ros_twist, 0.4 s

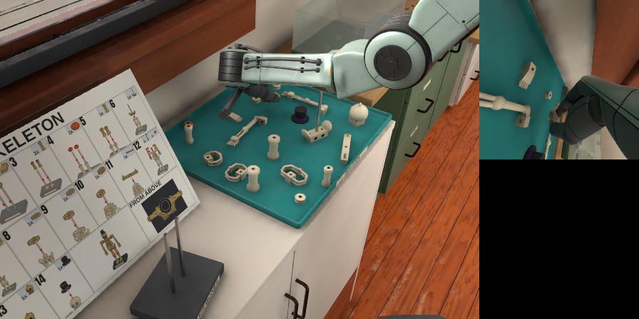R 618 -239 56, -41 -61 -67, 83 -56 0, 4, tips 20 40 148, 22 73 150, 8 53 84, -13 49 76. Camera 165 718 694, 38 -68 -63, -87 -49 0

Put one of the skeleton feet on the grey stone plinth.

twist: {linear: {x: 0.001, y: 0.001, z: 0.003}, angular: {x: 0.00, y: 0.00, z: 0.00}}
gripper: {position: 0.000}
thumb: {thumb_x: -0.002, thumb_y: -0.003, thumb_z: 0.002}
index: {index_x: 0.000, index_y: 0.000, index_z: 0.000}
middle: {middle_x: 0.000, middle_y: 0.000, middle_z: -0.005}
ring: {ring_x: 0.000, ring_y: 0.003, ring_z: -0.007}
